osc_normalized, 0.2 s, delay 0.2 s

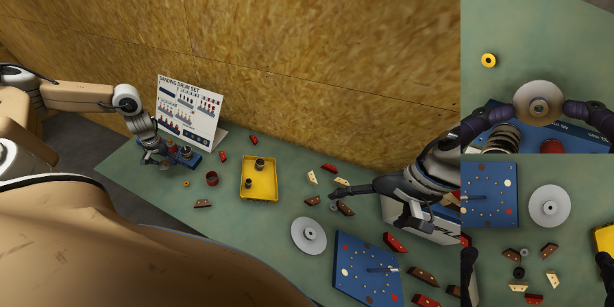R 356 -201 262, 0 0 -100, 0 100 0, 126, tips 0 -74 146, 0 74 147. L 281 461 103, 0 0 -100, -40 92 0, 46, tips 0 33 132, 0 -30 131. Base. Head 28 51. Camera 81 37 652, 55 29 -78, 47 -88 0

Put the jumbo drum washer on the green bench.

[0.000, 0.000, 0.000, 0.000, 0.000, 0.000, -1.00, 0.000, 0.000, 0.000, 0.000, 0.000, 0.000, 0.002, 0.002, -0.194, 0.000, 0.000, 0.000, 0.50, 0.000, -0.018, -0.007, 0.000, 0.012, -0.005, 0.000, 0.000, 0.000, 0.000, 0.000]
